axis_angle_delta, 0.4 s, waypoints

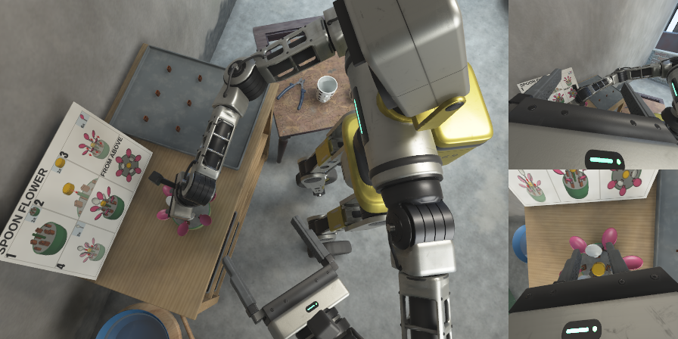R 548 51 158, 46 -11 -88, -25 -97 -1, 46. L 332 234 578, 43 -89 -16, -90 -40 -19, 110. Base. Camera 356 283 1113, -4 -29 -96, -99 12 0

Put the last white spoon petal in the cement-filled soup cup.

right position: -1.8 -2.0 4.1; rotation: -0.07 0.10 0.99 4.7
left position: 0.0 0.0 0.0
base: 0.0 0.0 0.0
